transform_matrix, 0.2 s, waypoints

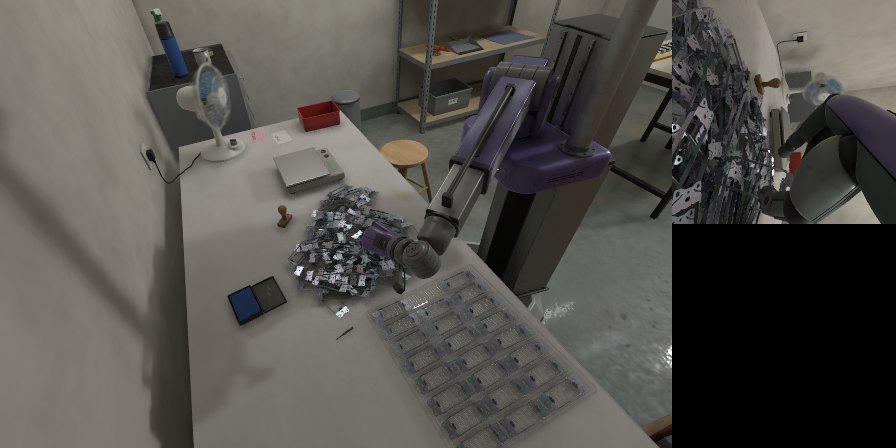R 542 188 118, -25 -66 -70, 77 -58 27, 17, tips 15 21 122, 15 70 123, 6 36 87, -9 31 78, -18 32 70. Base. Camera 753 825 819, -12 -73 -68, -97 24 -9
matrix: 0.585 0.771 -0.253 0.542 0.476 -0.578 -0.663 0.188 -0.657 0.267 -0.705 0.118; gripper: 0.017; thumb: 0.015 0.021 0.122; index: 0.015 0.070 0.123; middle: 0.006 0.036 0.087; ring: -0.009 0.031 0.078; little: -0.018 0.032 0.070
base: 0.000 0.000 0.000

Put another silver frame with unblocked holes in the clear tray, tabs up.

matrix: 0.588 0.770 -0.247 0.542 0.473 -0.575 -0.668 0.188 -0.657 0.276 -0.702 0.114; gripper: 0.015; thumb: 0.015 0.024 0.122; index: 0.015 0.071 0.123; middle: 0.006 0.036 0.088; ring: -0.008 0.031 0.078
